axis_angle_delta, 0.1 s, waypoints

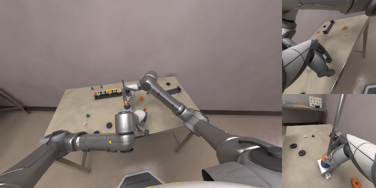R 587 -2 881, -27 33 -90, 70 72 5, 6, tips 16 36 134, 17 66 136, 7 48 68, -11 46 60. L 408 -78 849, -5 -7 -100, -84 54 0, 32, tips 13 -18 134, 16 -84 136, 7 -47 80, -11 -43 72. Base. Camera 134 -16 1403, 68 -13 -72, -19 -98 0

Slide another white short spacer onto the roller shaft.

right position: 0.0 0.0 0.1; rotation: -0.47 -0.79 -0.40 0.4; gripper: 0.5; thumb: 0.0 -0.1 0.0; index: 0.0 -0.1 0.0; middle: 0.0 0.0 0.0; ring: 0.0 0.0 0.0
left position: 0.0 0.0 0.0; gripper: 3.2; thumb: 0.0 0.0 0.0; index: 0.0 0.1 0.0; middle: 0.0 0.0 0.0; ring: 0.0 0.0 0.0
base: 0.0 0.0 0.0
